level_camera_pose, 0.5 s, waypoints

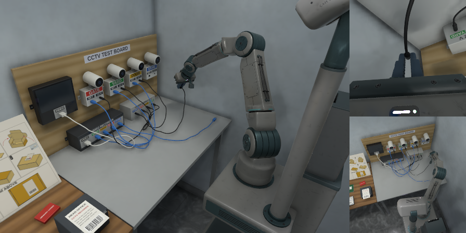R 49 557 1313, -24 80 55, -92 0 -40, 11. Base. Camera 717, 1 51 86, 100 -3 0
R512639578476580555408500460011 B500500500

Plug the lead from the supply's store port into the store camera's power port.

R489629592443567547437500422000
